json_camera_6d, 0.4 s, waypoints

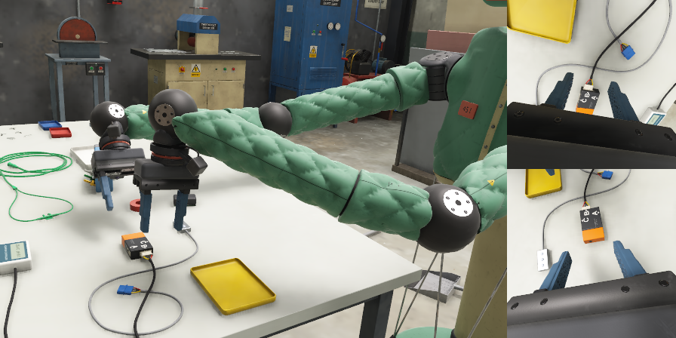R -273 72 1014, 29 89 -35, -86 8 -51, 66. L -171 103 875, -14 97 20, -84 -1 -54, 55. Camera 477, 6 -95 -31
{"right": {"position": [-0.273, 0.072, 1.014], "rotation": [0.419, -0.454, -0.787, -0.859, 0.083, -0.506], "gripper": 0.066}, "left": {"position": [-0.171, 0.103, 0.875], "rotation": [0.521, 0.240, -0.819, -0.842, -0.009, -0.539], "gripper": 0.055}}

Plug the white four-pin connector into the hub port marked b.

{"right": {"position": [-0.247, 0.013, 1.016], "rotation": [0.453, -0.311, -0.835, -0.885, -0.045, -0.464], "gripper": 0.066}, "left": {"position": [-0.137, 0.069, 0.861], "rotation": [0.486, 0.359, -0.796, -0.783, -0.227, -0.580], "gripper": 0.055}}
